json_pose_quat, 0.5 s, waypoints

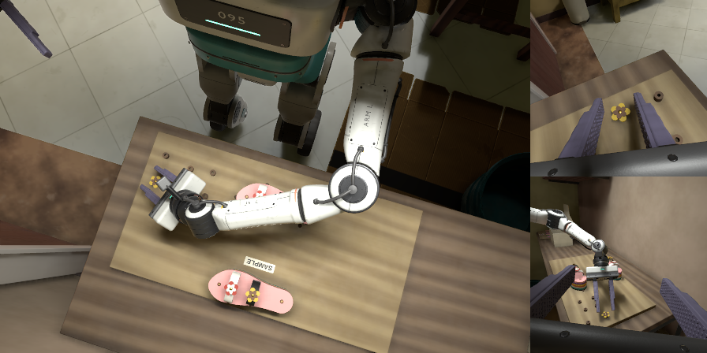R 327 -372 338, 52 84 -17, 84 -54 -10, 128. L 420 -148 61, -23 -69 -69, -95 31 0, 46. Base. Camera 491 167 1072, -15 -5 -99, -29 96 -1
{"right": {"position": [0.327, -0.372, 0.338], "rotation": [0.340, -0.687, -0.340, -0.545], "gripper": 0.128}, "left": {"position": [0.420, -0.148, 0.061], "rotation": [0.318, 0.539, -0.745, 0.230], "gripper": 0.046}, "base": [0.000, 0.000, 0.000]}

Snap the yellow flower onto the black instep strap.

{"right": {"position": [0.327, -0.372, 0.337]}, "left": {"position": [0.419, -0.148, 0.040], "rotation": [0.316, 0.540, -0.746, 0.228], "gripper": 0.006}}
